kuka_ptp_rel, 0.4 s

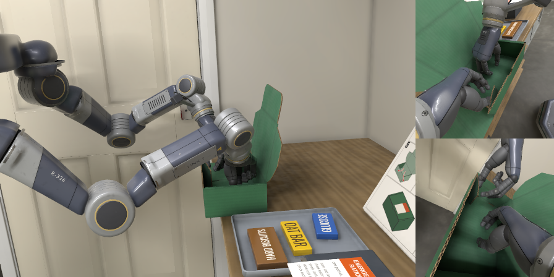R joints -16 52 -4 57 36 -87 -56, 564 68 838, 2 4 -100, 18 98 4, 28, tips 15 25 124, 24 69 125, 6 69 125, -10 40 66, -21 39 59. L joints 46 55 -57 89 68 -85 -5, 514 168 883, -19 -16 -97, -81 58 7, 14, tips 14 -33 125, 24 -62 125, 7 -61 125, -10 -40 66, -21 -39 60. Torso joints 505. Base. Camera 472 -860 1247, 3 96 -27, 100 -5 -6

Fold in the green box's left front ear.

R: GRIP(30.0)
L: PTP_REL {A1 2.78, A2 -0.30, A3 1.73, A4 -1.93, A5 0.33, A6 0.36, A7 -3.60}
L: GRIP(14.8)
L: SET_thumb({thumb_x 1.3, thumb_y 0.2, thumb_z -0.1})
